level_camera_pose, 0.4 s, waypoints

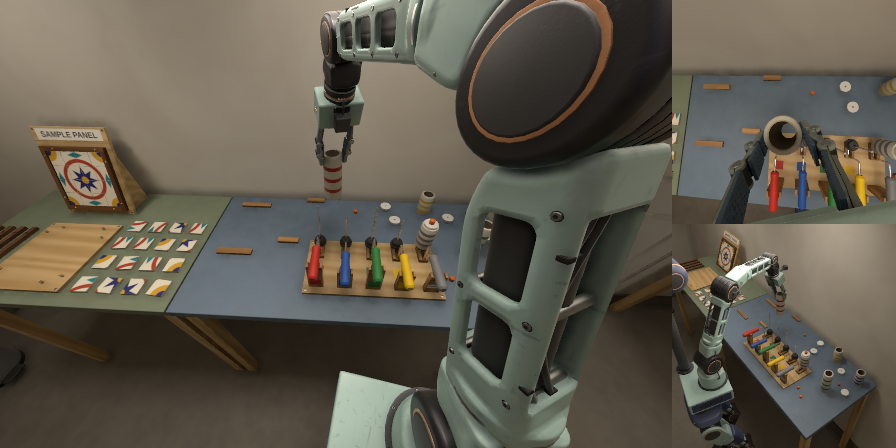R -8 312 570, -8 94 33, 97 0 24, 53. Base. Camera 675, 0 72 70, 100 0 0
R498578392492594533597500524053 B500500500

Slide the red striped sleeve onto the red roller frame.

R488575383490594532595500530049
